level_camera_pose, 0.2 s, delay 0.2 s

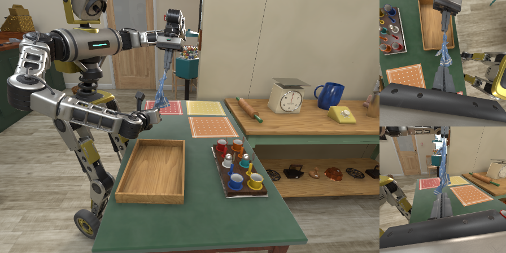R -130 337 767, 19 15 97, 96 -24 -15, 2. L -92 193 936, -12 93 -35, -95 -1 30, 2. Base. Camera 543, 2 46 89, 100 -4 0
R467584442519515597596476485002 L477548484488593465405499530002 B500500500

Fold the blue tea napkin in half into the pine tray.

R467583440522515596596477482000 L478550485486591461405499531000
